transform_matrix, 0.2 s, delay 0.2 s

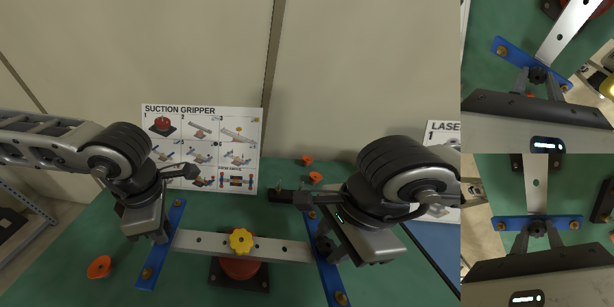R 273 -171 125, 0 0 -100, 98 20 0, 35. L 276 169 125, 0 0 -100, -94 -34 0, 34. Base. Head 5 38. Camera 126 8 454, 79 7 -61, 9 -100 0
right matrix: -0.195 0.981 0.003 0.273 0.981 0.195 0.003 -0.171 0.003 0.003 -1.000 0.125; gripper: 0.035
left matrix: 0.344 -0.939 0.002 0.276 -0.939 -0.344 0.002 0.169 -0.001 -0.002 -1.000 0.125; gripper: 0.034
base: 0.000 0.000 0.000
head: 0.094 0.656

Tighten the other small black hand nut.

right matrix: -0.192 0.981 0.003 0.273 0.981 0.192 0.003 -0.171 0.002 0.003 -1.000 0.125; gripper: 0.050
left matrix: 0.342 -0.940 0.002 0.276 -0.940 -0.342 0.002 0.169 -0.001 -0.003 -1.000 0.125; gripper: 0.049
